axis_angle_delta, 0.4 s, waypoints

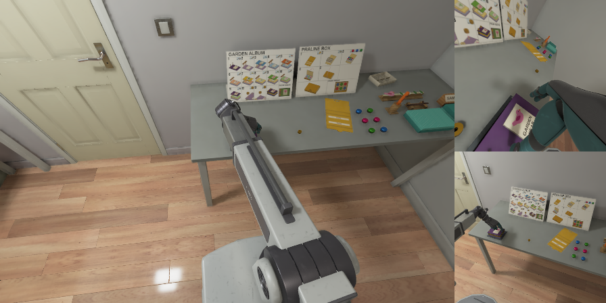R 683 -22 75, 8 -2 -100, 2 -100 2, 93, tips 15 -7 122, 24 102 120, 6 103 123, -9 31 78, -18 32 70. Base. Camera 26 163 864, 57 -7 -82, -12 -99 0

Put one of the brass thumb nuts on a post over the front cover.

position: -1.2 -8.2 2.2; rotation: -0.35 -0.69 0.63 26.0; gripper: 6.3; thumb: 0.0 1.8 0.0; index: 0.0 -1.4 0.3; middle: 0.0 -1.7 0.0; ring: 0.0 0.0 -0.1; little: 0.1 0.0 0.0
base: 0.0 0.0 0.0
